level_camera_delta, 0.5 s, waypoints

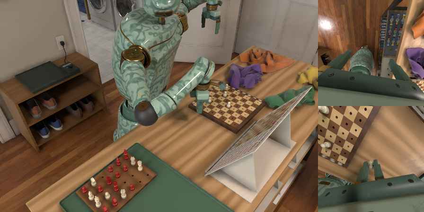R 156 763 892, -1 100 -1, 3 -1 -100, 16. L 294 683 1559, 0 100 0, 56 0 -83, 110. Base. Camera 1630, -2 64 77, 100 3 0

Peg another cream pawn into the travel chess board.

R566510584502500499484 L500500501500501500500 B500500500
